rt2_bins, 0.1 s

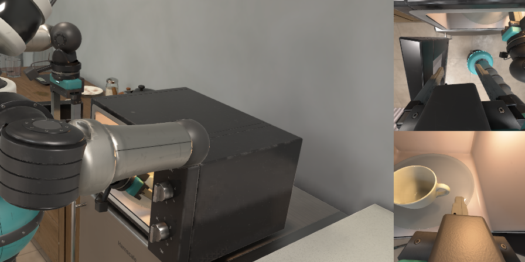R 457 68 67, 77 -14 -63, -19 -98 0, 0. L 298 268 218, 0 0 -100, 0 -100 0, 80. Camera -219 -667 644, 68 65 -35, 72 -69 11

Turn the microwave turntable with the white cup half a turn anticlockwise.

0 128 128 130 128 128 128 254 128 128 128 128 128 128 0
